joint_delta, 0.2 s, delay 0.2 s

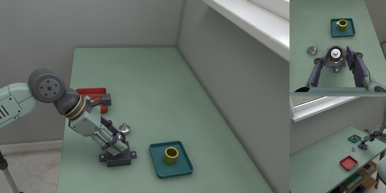R joints 96 92 -71 127 -96 69 30, 690 -191 85, 64 4 -77, 7 -100 1, 51. Torso joints 586. Camera 694 -641 573, 11 80 -59, 99 -8 8

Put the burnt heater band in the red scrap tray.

R487540559471560531499491
